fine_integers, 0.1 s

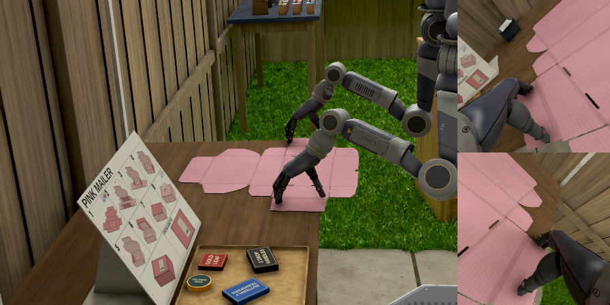R 490 -253 801, -8 0 -100, 100 -1 -8, 96, tips 15 -12 123, 21 106 124, 4 102 126, -13 107 122, -28 104 102. L 491 205 802, -8 0 -100, -100 1 8, 96, tips 15 12 123, 21 -106 124, 4 -103 126, -13 -107 122, -28 -104 102. Base. Camera 390 1927 1595, 16 -92 -36, -99 -14 -7
48982,-25277,80064,-21937,-21742,872,9600,1498,-1208,12305,2113,10599,12412,364,10218,12584,-1255,10670,12162,-2816,10436,10222,49122,20510,80200,21741,-21895,-835,9600,1505,1207,12305,2110,-10586,12416,447,-10317,12561,-1254,-10690,12154,-2814,-10437,10222,0,0,0

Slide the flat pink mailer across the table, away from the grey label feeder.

48764,-25248,79798,-21856,-21707,939,9600,1492,-1200,12307,2112,10562,12425,464,10718,12484,-1256,10666,12164,-2816,10434,10224,48938,20526,79987,21717,-21832,-922,9600,1506,1199,12309,2109,-10567,12423,347,-10717,12461,-1254,-10690,12154,-2814,-10437,10222,0,0,0
